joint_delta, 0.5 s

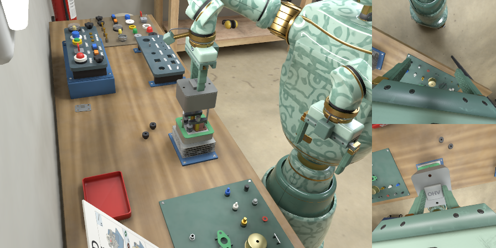R joints 122 46 -100 108 -109 114 40, 450 -211 244, -1 -1 -100, -29 -96 1, 41. L joints 131 39 -110 132 137 -89 112, 340 138 198, 0 -1 -100, 0 100 -1, 110. Torso joints 317. Base. Camera 957 372 740, -48 -59 -65, -80 59 6

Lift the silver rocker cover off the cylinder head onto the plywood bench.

R558678444561455549357490 B500500500
